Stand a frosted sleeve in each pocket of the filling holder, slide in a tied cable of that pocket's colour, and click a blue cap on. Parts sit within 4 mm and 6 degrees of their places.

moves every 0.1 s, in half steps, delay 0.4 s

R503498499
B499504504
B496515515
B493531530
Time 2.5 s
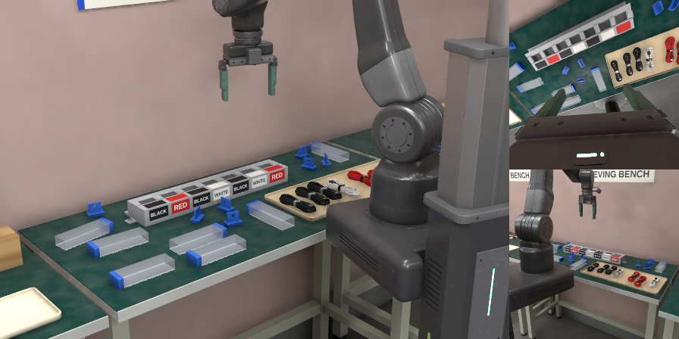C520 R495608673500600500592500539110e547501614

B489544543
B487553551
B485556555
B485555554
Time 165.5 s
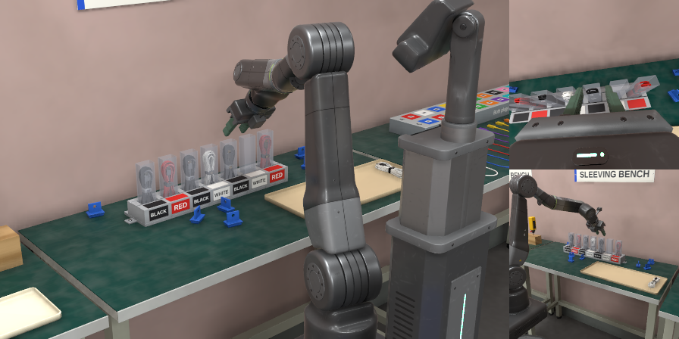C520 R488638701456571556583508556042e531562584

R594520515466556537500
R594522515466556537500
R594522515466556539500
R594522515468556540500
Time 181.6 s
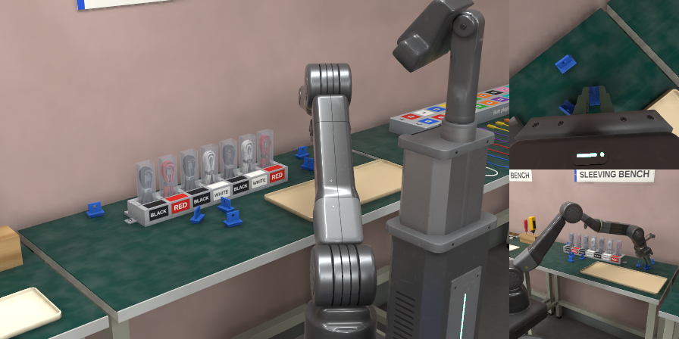C520 R551675754495587550600500509018e539594638

R501496498500500500482
hold
hold
hold
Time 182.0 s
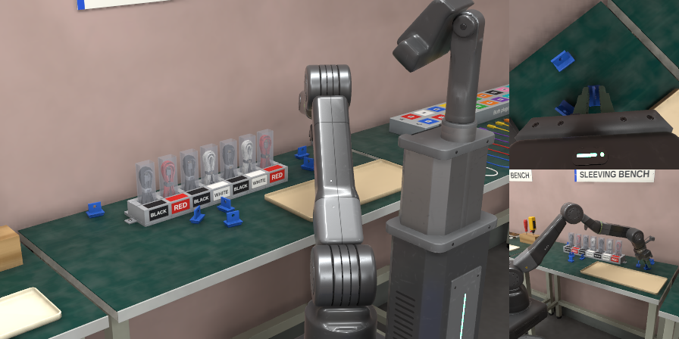C520 R551677754495587550600500509018e539594639

hold
hold
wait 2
R499478497
R499456497500502500500
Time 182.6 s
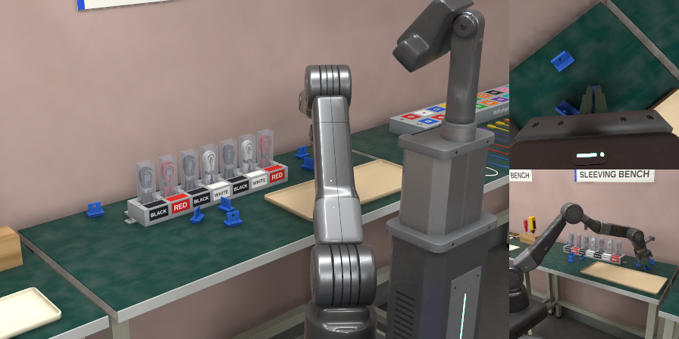C520 R551677754495587550600500509003e539594639

R496434494499512502500
R489422490499524504500
R469410479496536505500
R450406466494544506500
R431412454494550504500
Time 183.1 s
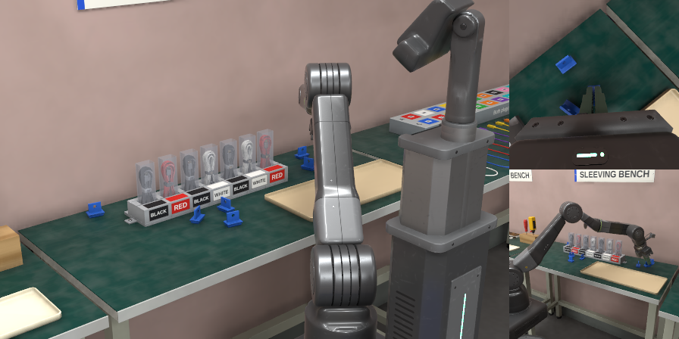C520 R551669754497587549600501505003e539591636

R419424445495550503500
R412438441496550501500
R408448440496552499500
R408458440499552496500
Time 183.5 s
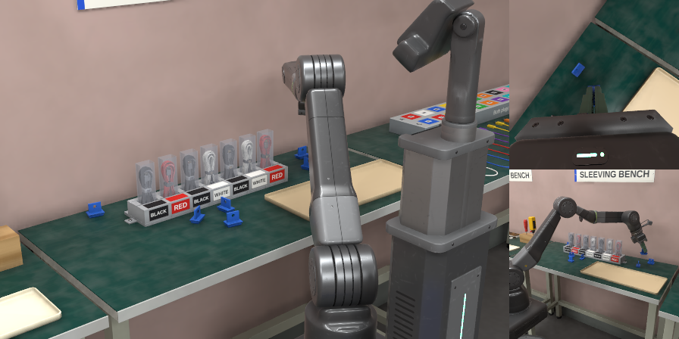C520 R541650747508589546597504474003e532585629

R412468441502548494500
R424480449504538493500
R440490459504530493500
R461502472502518494500
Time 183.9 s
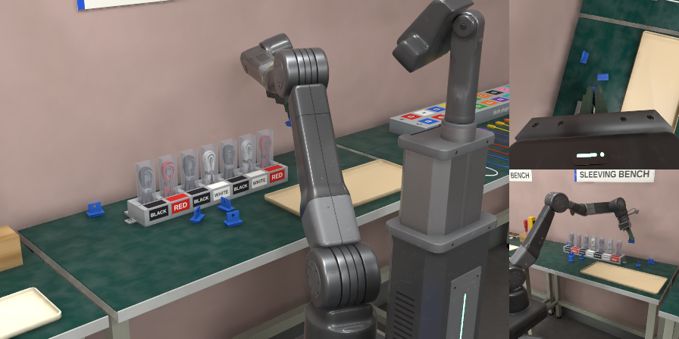C520 R522639734526589537580502440003e520581622

R480510485
R494508494500502500500
hold
hold
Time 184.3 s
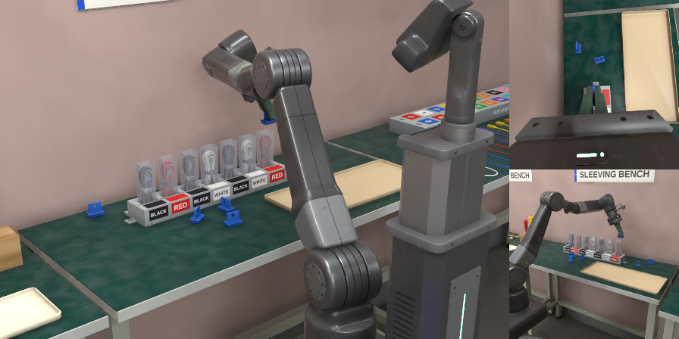C520 R508636726538587533565500424003e512581619

hold
hold
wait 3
R501500498
hold
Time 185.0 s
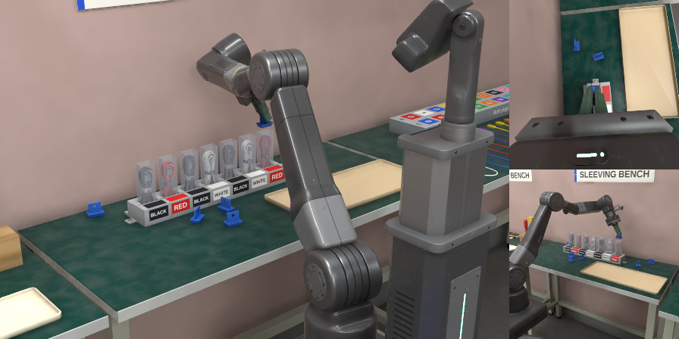C520 R507638725538587532564500423003e512582619

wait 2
R501506496
R501512496
R501514498
R499512497
R499510497
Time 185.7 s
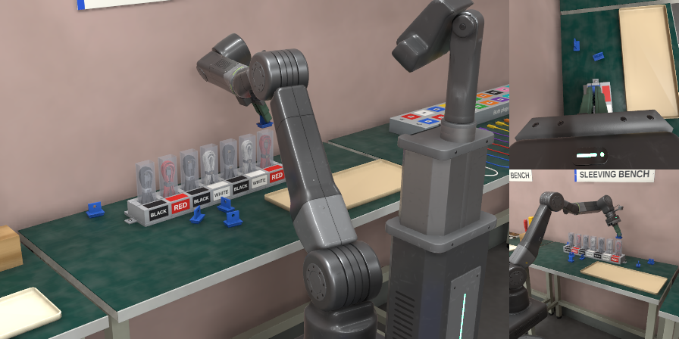C520 R508638725538587532564500423003e512581619

R501508498
R503514499
R503518499
R501516498
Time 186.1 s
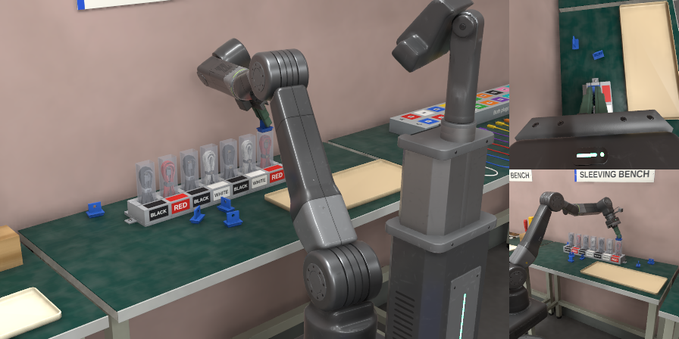C520 R507641725538587532564500423003e512582619

R502516501
R502518501
R502516501
R500506500
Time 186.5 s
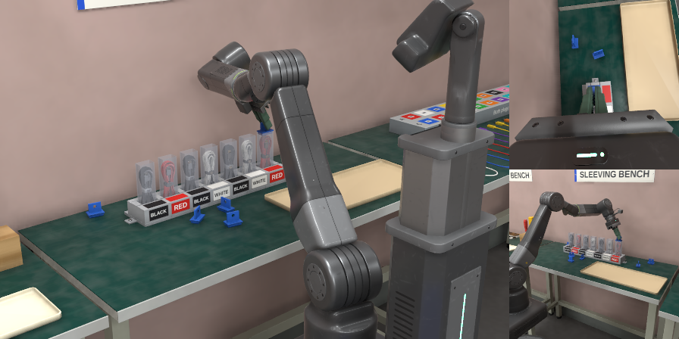C520 R508643725538586533564501423003e512582619

R499496497
R499490497
R501488498
R501488496
hold
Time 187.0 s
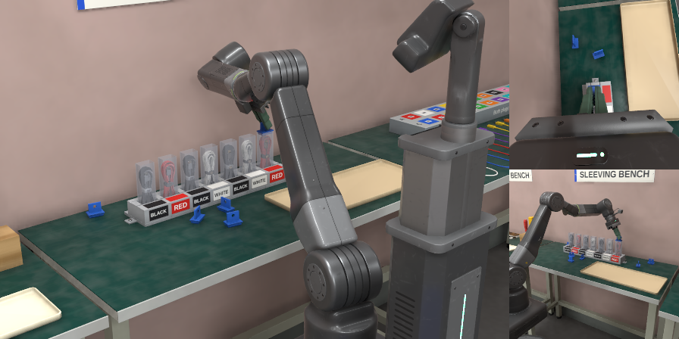C520 R508643725538586532564500423003e512582619

hold
hold
R501504498
R501510498500500500513
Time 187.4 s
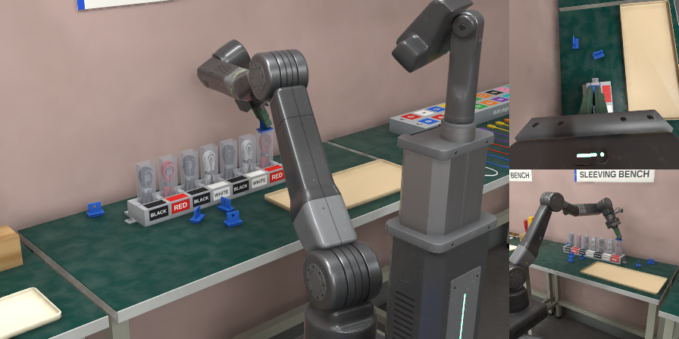C520 R508641725538587532564500423003e512582619

R501510498
hold
hold
hold
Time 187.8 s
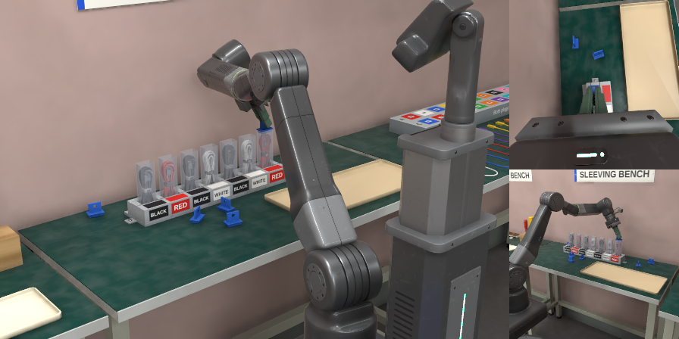C520 R508643725538587532564500423003e512582619

hold
hold
hold
R501476498
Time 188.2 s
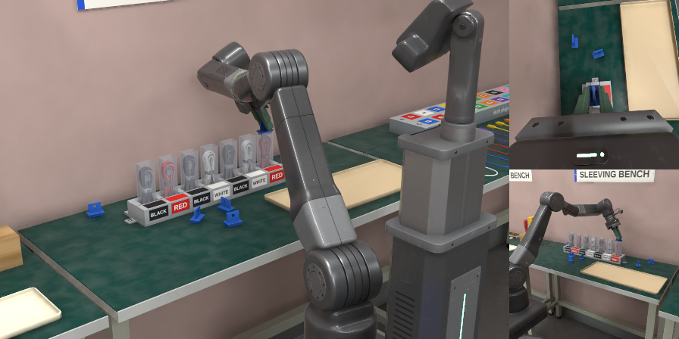C520 R508643725538587532564500423016e512582619

R501456498499500502532
R508454503499500504500
R518472510496498507500
R537506521487496508500
R554538529479494512500
R569568538471490518500
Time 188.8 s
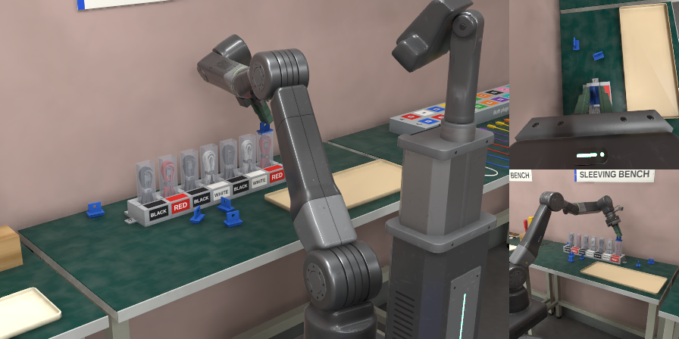C520 R508636725537587532564501423016e512581619

R576580543469486523500
R578586545472482526500
R574582544476480528500
R562570536483480526500
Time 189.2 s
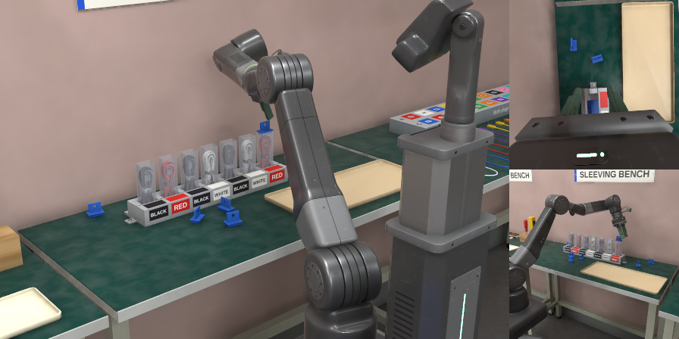C520 R519643732528594520568495427048e517588629

R545558528489484521500
R527538515494490513500
R515528507496494507500
R504510499
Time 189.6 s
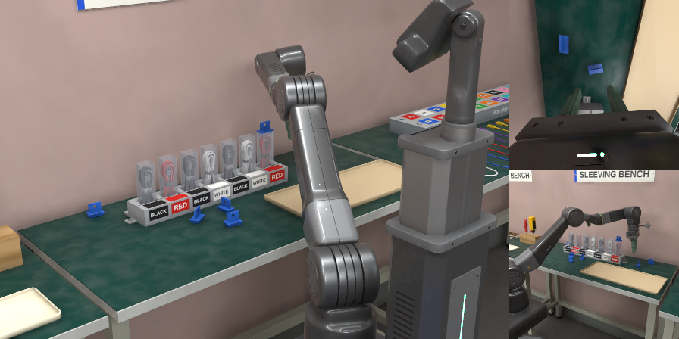C520 R534661742507600504578497438048e528605646

hold
R499498497
hold
hold
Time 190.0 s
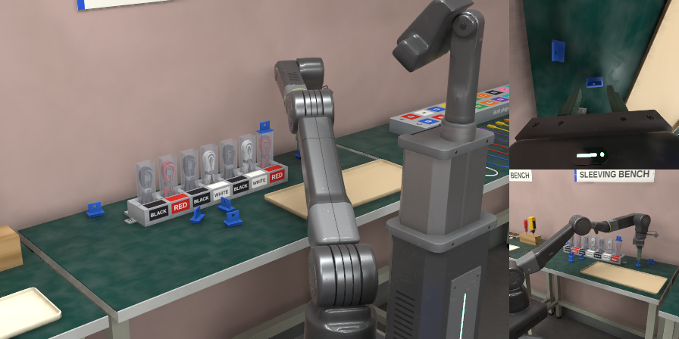C520 R538668744500600500582500443048e531611651

hold
R499514496
R499530496
R499538497
R501538498
R501530498
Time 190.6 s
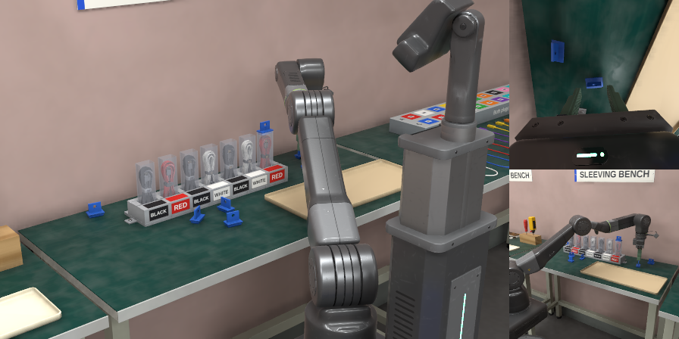C520 R538669744500600500582500442048e531611651

R501518498
hold
R499500497
R499498497500502500475
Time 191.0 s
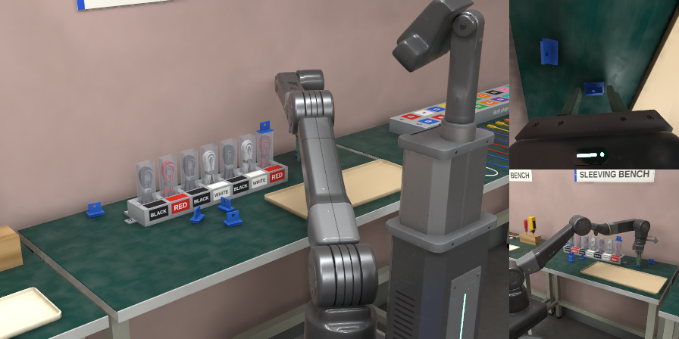C520 R538677744500600500582500442048e531612651

hold
hold
hold
hold
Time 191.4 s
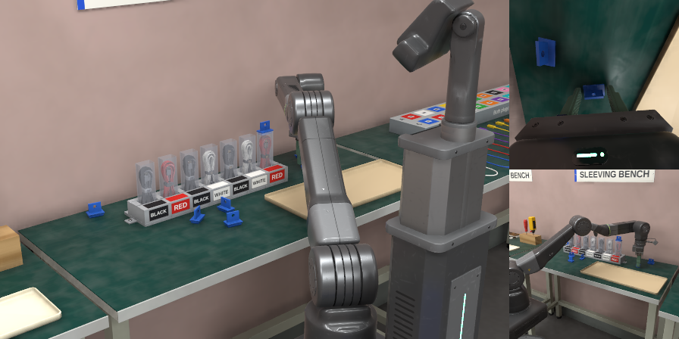C520 R538679744500600500581500442048e531612652

hold
hold
hold
R501478498500500500490
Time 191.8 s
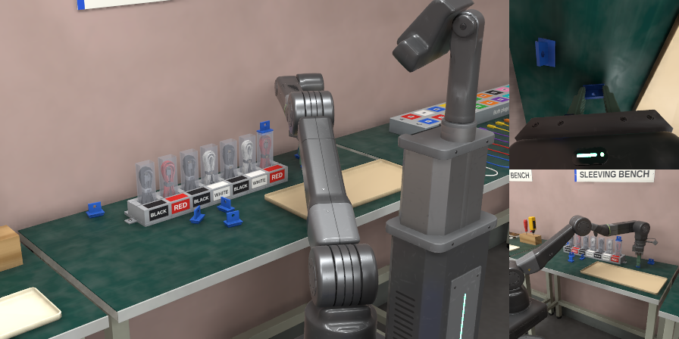C520 R538678744500600500581500442031e531612652

R500454494500498500500
R501432484503490499500
R498420468504480499500
R482410446502468501500
R465410427498458499500
R445418418496450499500
R429430415496446499500
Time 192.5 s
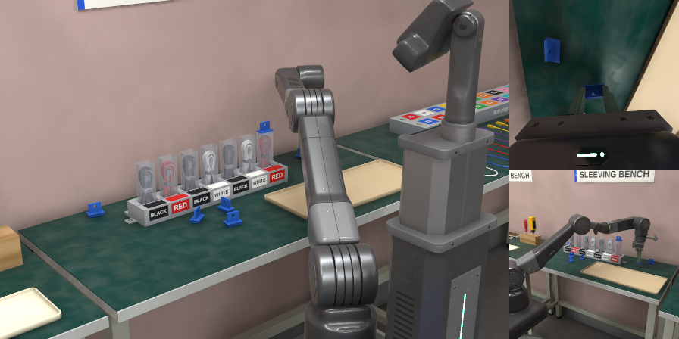C520 R538668742500600501584500446031e532605647

R416442417496442499500
R409450421497442501500
R402460429497440501500
R396466433497438501500
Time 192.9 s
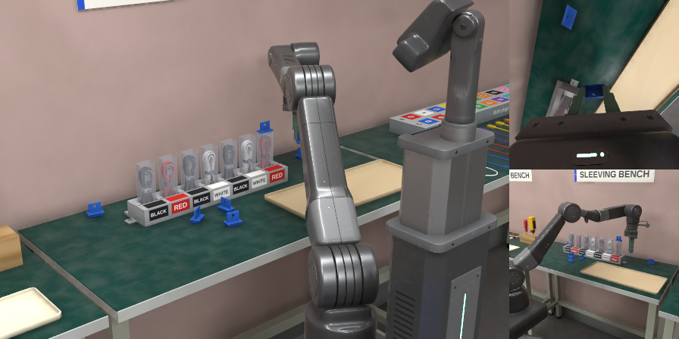C520 R529651727500600500597500476031e528588632

R390474444500438500500
R391478455502442501500
R402488471501450503500
R420496486501462503500
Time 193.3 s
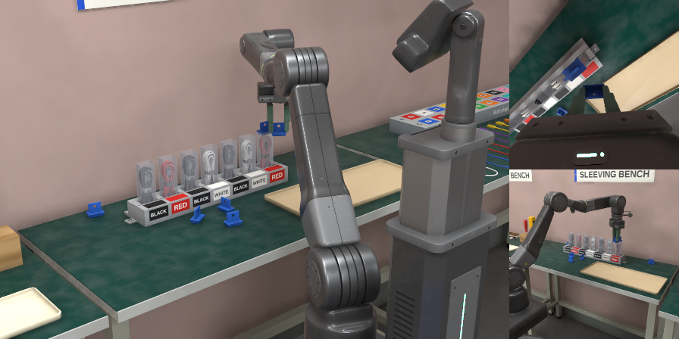C520 R509641711501600499598500520031e521579618

R446506499499476502500
R469508504500488500500
R488506504
hold
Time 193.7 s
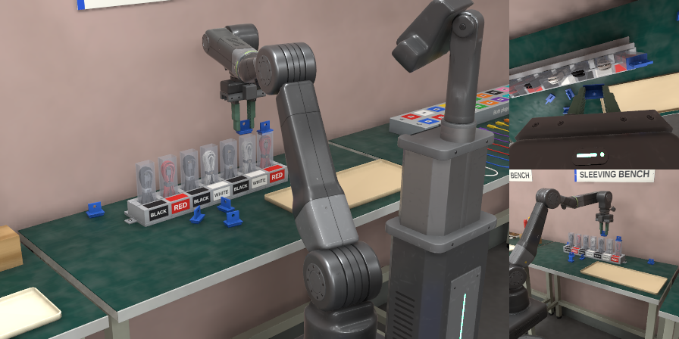C520 R487637702501600500582500557031e513578614

hold
R501498498
hold
hold
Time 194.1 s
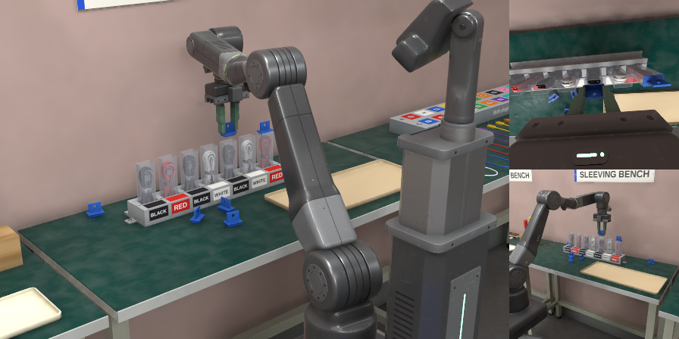C520 R481639703501600500577500564031e510580615

R501506498502498501500
R501514498
R501514498500498500500
R501510498
R501510498
R501510498
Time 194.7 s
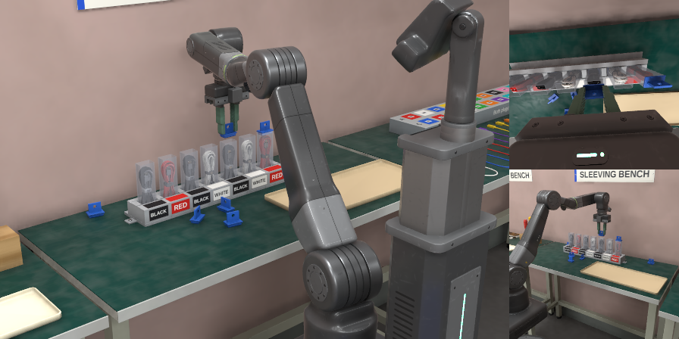C520 R481641703500600500576500565031e511580615

R501516498
R501520496
R501516498
R498516499
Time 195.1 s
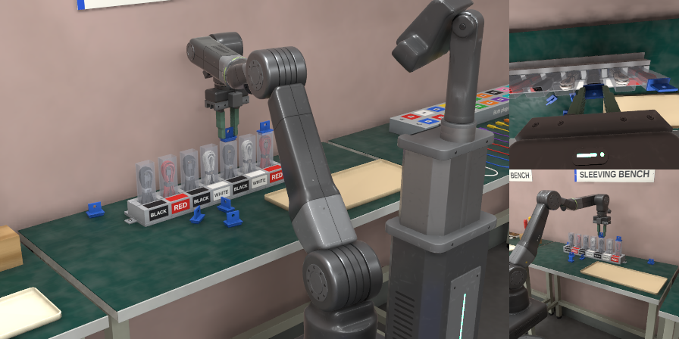C520 R481643703500600500576500565031e510580615

hold
R500514500
R500504500
R500494500
